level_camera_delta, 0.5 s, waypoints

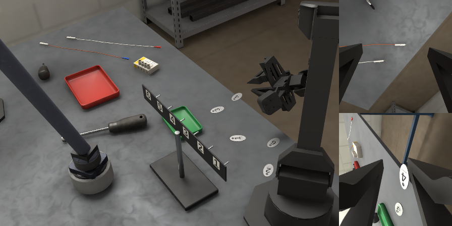R 161 747 947, -65 49 58, 41 87 -28, 24. L -519 531 1233, -8 100 -2, -90 -6 44, 66. Camera 779, -6 66 75, 100 9 0

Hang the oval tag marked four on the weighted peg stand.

R478517497496498496499 L500500500
